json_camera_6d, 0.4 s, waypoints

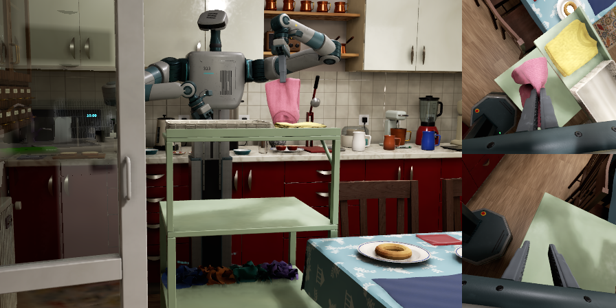R -63 -68 2356, 49 85 21, 42 -1 -91, 40. L 226 -319 2249, 3 99 -13, -31 -11 -94, 6. Base. Camera 1301, 1 -99 -12
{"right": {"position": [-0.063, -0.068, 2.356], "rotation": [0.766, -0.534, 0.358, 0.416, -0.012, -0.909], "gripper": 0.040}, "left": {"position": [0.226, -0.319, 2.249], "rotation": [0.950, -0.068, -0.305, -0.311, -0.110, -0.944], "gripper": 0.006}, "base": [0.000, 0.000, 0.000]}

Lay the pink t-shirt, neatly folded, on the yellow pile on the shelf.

{"right": {"position": [-0.063, -0.068, 2.356], "rotation": [0.766, -0.534, 0.358, 0.416, -0.012, -0.909], "gripper": 0.040}, "left": {"position": [0.243, -0.360, 2.169], "rotation": [0.990, -0.041, 0.133, 0.107, -0.383, -0.917], "gripper": 0.004}, "base": [0.000, 0.000, 0.000]}
